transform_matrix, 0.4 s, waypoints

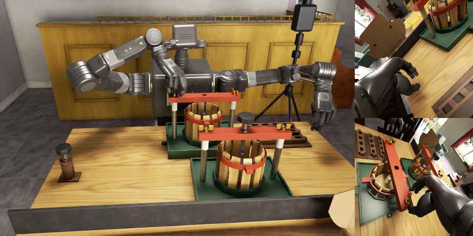R 304 -42 249, 0 -1 -100, 71 71 0, 42, tips 10 19 124, 24 75 125, 6 75 125, -10 40 66, -22 39 60. L 420 505 138, 0 0 -100, -96 26 0, 19, tips 15 -29 125, 24 -64 126, 7 -64 126, -10 -40 66, -21 -39 60. Base. Camera 1340 -110 674, -88 7 -46, 7 100 0
right matrix: -0.707 0.707 0.004 0.304 0.707 0.707 -0.007 -0.042 -0.008 -0.003 -1.000 0.249; gripper: 0.042; thumb: 0.010 0.019 0.124; index: 0.024 0.075 0.125; middle: 0.006 0.075 0.125; ring: -0.010 0.040 0.066; little: -0.022 0.039 0.060
left matrix: -0.262 -0.965 0.000 0.420 -0.965 0.262 -0.001 0.505 0.001 0.000 -1.000 0.138; gripper: 0.019; thumb: 0.015 -0.029 0.125; index: 0.024 -0.064 0.126; middle: 0.007 -0.064 0.126; ring: -0.010 -0.040 0.066; little: -0.021 -0.039 0.060
base: 0.000 0.000 0.000

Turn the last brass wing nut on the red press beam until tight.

right matrix: -0.706 0.709 0.003 0.295 0.709 0.705 0.003 -0.038 0.000 0.004 -1.000 0.248; gripper: 0.053; thumb: 0.025 0.007 0.125; index: 0.024 0.076 0.125; middle: 0.006 0.076 0.125; ring: -0.010 0.040 0.065; little: -0.021 0.040 0.059
left matrix: -0.250 -0.968 0.003 0.419 -0.968 0.250 0.005 0.506 -0.005 -0.001 -1.000 0.138
